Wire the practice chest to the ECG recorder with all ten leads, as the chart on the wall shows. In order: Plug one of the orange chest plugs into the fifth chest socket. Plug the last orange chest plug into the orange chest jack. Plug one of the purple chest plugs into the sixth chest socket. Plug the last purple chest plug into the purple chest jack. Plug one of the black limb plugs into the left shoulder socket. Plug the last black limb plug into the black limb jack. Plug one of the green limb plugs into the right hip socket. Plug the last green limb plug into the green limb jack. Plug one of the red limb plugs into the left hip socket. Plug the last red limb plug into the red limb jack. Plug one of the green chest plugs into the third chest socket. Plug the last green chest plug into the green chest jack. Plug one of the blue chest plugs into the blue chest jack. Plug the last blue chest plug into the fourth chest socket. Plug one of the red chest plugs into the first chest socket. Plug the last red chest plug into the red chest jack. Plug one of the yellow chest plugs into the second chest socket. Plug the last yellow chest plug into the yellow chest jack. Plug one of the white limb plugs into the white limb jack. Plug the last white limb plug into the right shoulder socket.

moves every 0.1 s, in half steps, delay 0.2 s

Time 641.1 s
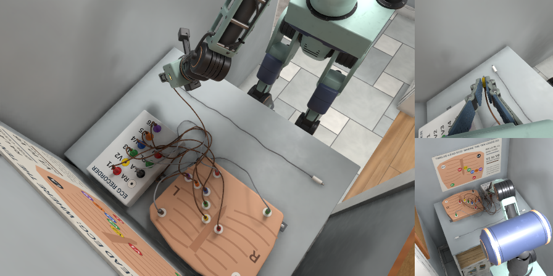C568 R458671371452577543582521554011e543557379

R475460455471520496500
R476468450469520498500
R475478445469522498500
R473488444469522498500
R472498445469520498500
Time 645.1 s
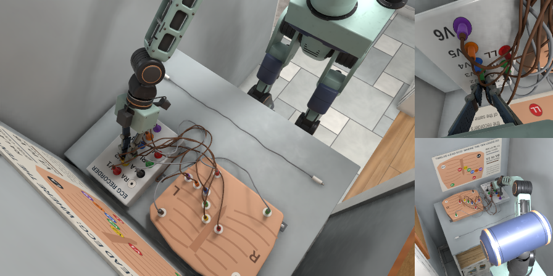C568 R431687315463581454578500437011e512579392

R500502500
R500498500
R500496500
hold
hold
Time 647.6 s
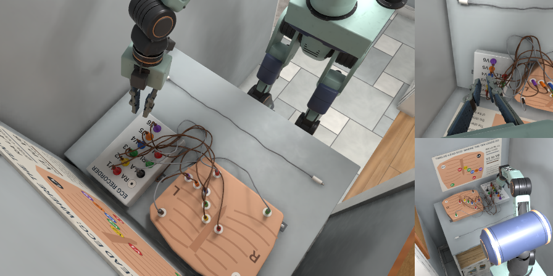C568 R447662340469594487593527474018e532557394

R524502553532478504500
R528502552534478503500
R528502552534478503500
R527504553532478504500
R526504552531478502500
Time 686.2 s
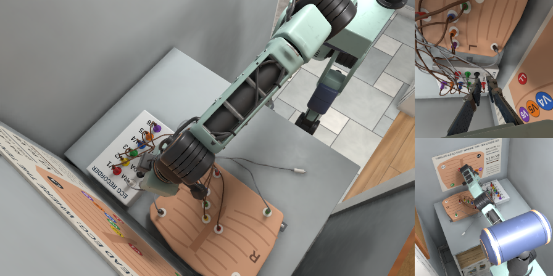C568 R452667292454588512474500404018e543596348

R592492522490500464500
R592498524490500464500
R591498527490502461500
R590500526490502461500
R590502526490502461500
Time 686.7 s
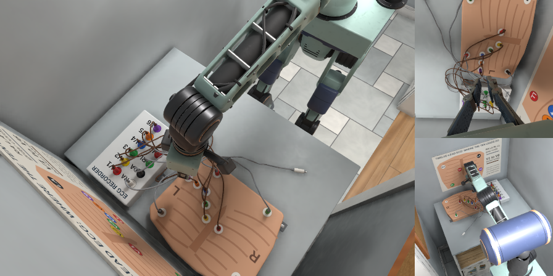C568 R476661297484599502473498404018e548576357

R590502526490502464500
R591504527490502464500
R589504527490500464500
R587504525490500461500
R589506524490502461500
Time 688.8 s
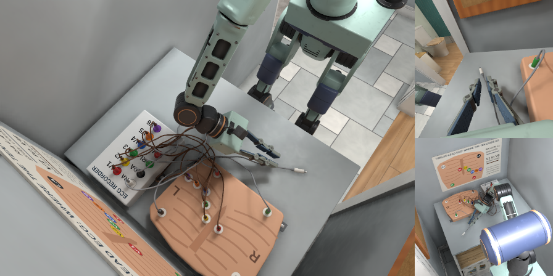C568 R532690312578557474468500405018e523585369

R546516490500494500500
R545518491500494500500
R542520491
R536520490500496500500
R526522494500494500500
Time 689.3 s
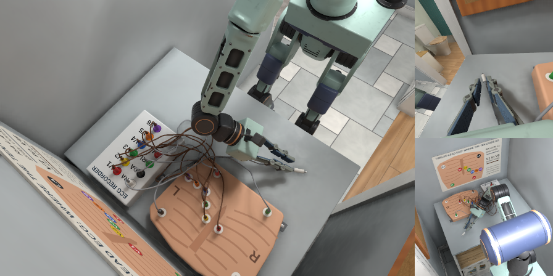C568 R544694309579557477472500404018e527586365

R515520495
R506516498
hold
R500504500
hold
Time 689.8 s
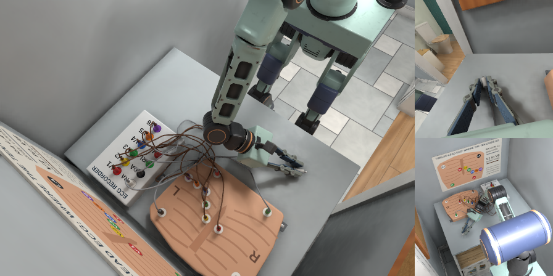C568 R550699307580557480475500403018e528589362

hold
R500504500501500502491
R500504500501500502491
R500504500500500500491
R500504500500500500494
R500504500501500502494
R500504500501500502494
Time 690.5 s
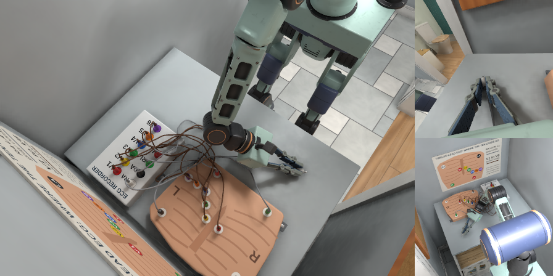C568 R550699307580557480475500403011e528589362

R499494498500500503500
R497480497
R495458494498496507500
R494442492495490512500
R495428488490486519500
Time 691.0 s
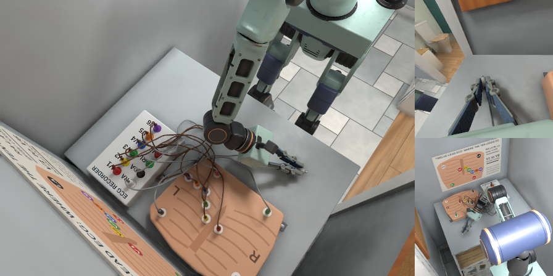C568 R550697307579558480475500403011e529587362

R495414485490482525500
R494408484489480528500
R493402482488480529500
R490402479488480529500
R486402475488480529500e555448521
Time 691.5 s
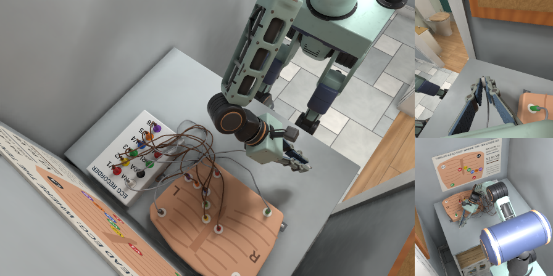C568 R548674303567573484492486401011e540569367

R480406464488480529500
R472416455488480529500
R463436445486482527500
R456450433486482527500
R451470427488480529500
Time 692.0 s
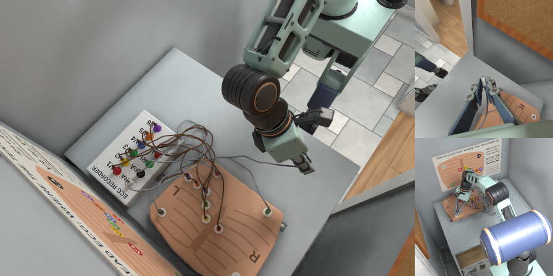C568 R542650294547587486516476404011e553557373

R446488425488482529500
R445498420486482530500
R445502420483482530500
R445504420483482530500
R444502422486480530500
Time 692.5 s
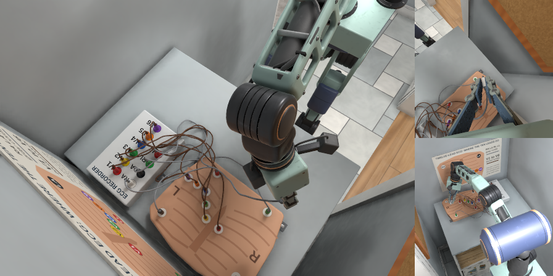C568 R530644276528595483537473411011e553565363

R444510422486480530500
R445522423485482529500
R450542429485482531500
R461566442485482531500
R472584455485480531500
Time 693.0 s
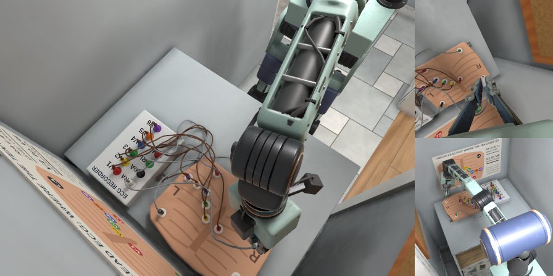C568 R515646255505596474560476424011e550583351

R480594467486480530500
R488596476486482530500
R490588482486482530500
R492574488486482530500
R495560491488484526500
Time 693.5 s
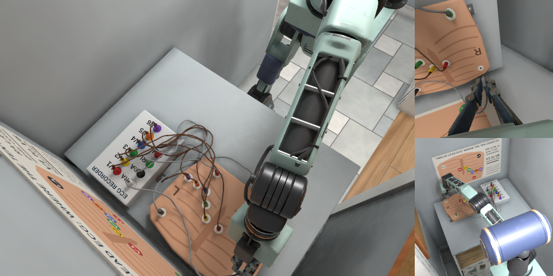C568 R507670242483590460579489440011e555586348

R496546495491488518500
R499532498495492512500
R500520500
R500508500500498503500
hold
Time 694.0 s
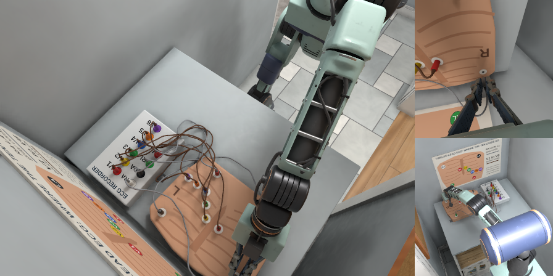C568 R506682240473583451587499451011e559586346

hold
hold
R502506499
R503512497
R503516497
R500514500
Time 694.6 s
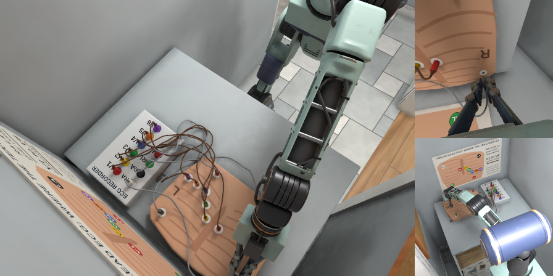C568 R506683240472582450587500451011e559586346

R498514501
R501514502
R500518503500500500500
R501522504
R501526504
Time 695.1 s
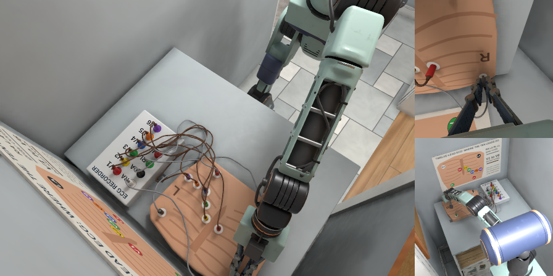C568 R507686240472582450587500451011e559588345

R501526504
R501526504
R500524503
R500516503
R500506503
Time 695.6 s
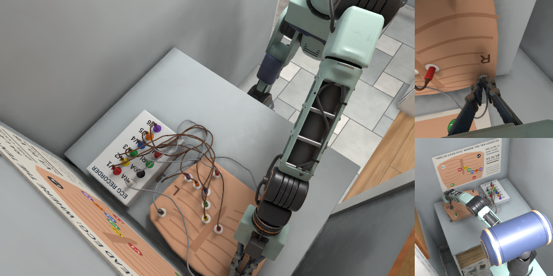C568 R507688240471581448587500452011e559588345

R498502501
R498498501
R498496501
hold
hold
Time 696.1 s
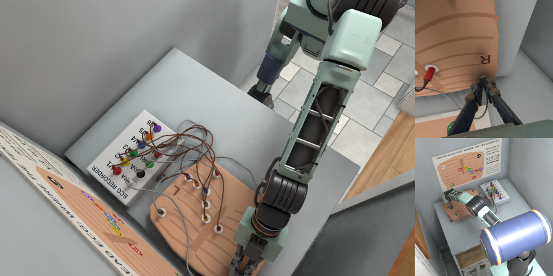C568 R506688240472582450587500452011e559589345

R498496501500500500515
hold
hold
hold
hold
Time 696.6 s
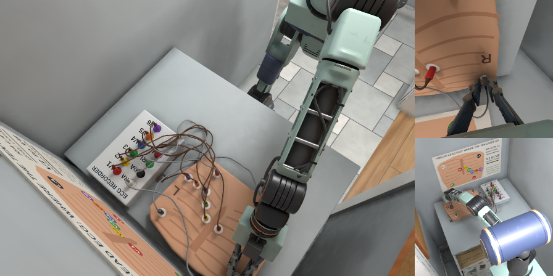C568 R506687240472582450587500452024e558589345

hold
R504494505
R508482512
R513464521500502500500
R517450530500504500500
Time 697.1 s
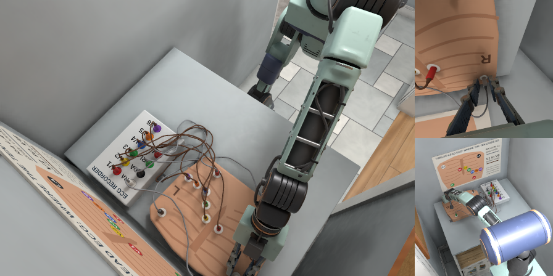C568 R507687240472582450587500452026e559588345

R518440543498504501500
R516434559498504501500
R507438576500506500500
R494452589501506502500
R480470593501504502500
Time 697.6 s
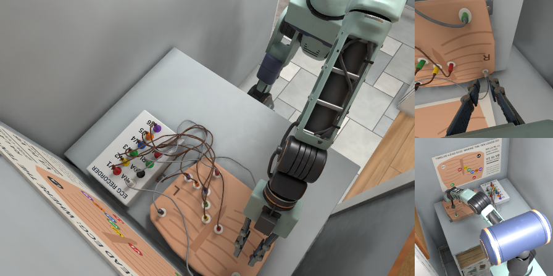C568 R511671252470581449586500449026e565572354

R471482596500504500500
R466488599500506500500
R468492598500506500500
R468492598500506500500
R465492598500506500500
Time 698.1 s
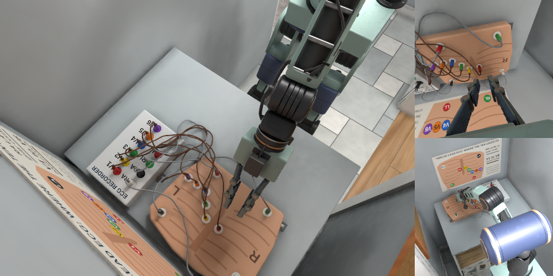C568 R505664279467580450583500444026e565555370

R464492599501506502500
R467492597
R469492590500504500500
R474492575500506500500
R483496554500506500500
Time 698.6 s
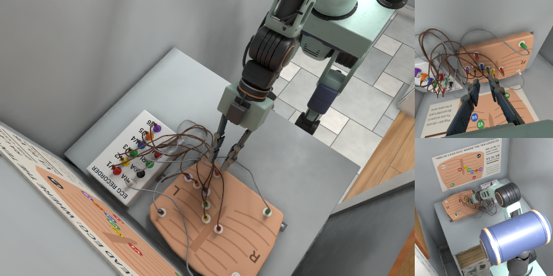C568 R497662303464579451581500441026e559545388

R489498536500506500500
R490498522
R496500508500502500500
hold
hold
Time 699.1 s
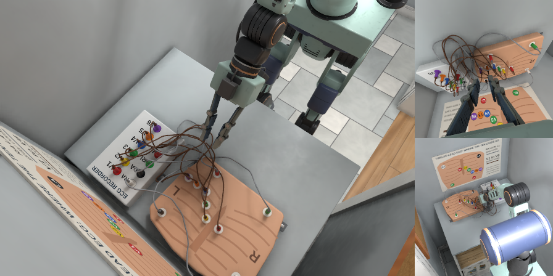C568 R492661317461579452578500437026e558542397

R500500500
R491500505500500500514
R478500514
R458500525502500499500
R445500534
